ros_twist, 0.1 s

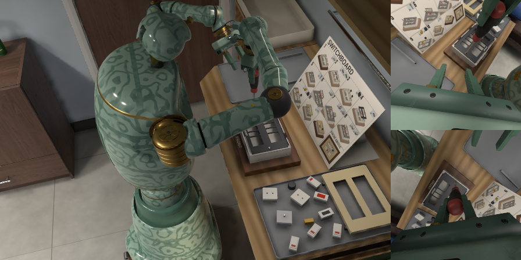R 420 78 258, 1 2 -100, 66 75 3, 28. L 405 215 218, 31 -59 -74, -88 -47 0, 44. Base. Camera 85 -1005 1242, 6 67 -74, 97 -21 -11

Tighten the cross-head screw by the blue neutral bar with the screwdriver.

right_twist: {linear: {x: 0.004, y: -0.002, z: 0.019}, angular: {x: 0.07, y: 0.00, z: -0.98}}
right_gripper: {position: 0.019}
left_twist: {linear: {x: 0.000, y: 0.000, z: 0.000}, angular: {x: 0.00, y: 0.00, z: 0.00}}
left_gripper: {position: 0.044}
cmd_vel: {linear: {x: 0.000, y: 0.000}, angular: {z: 0.00}}
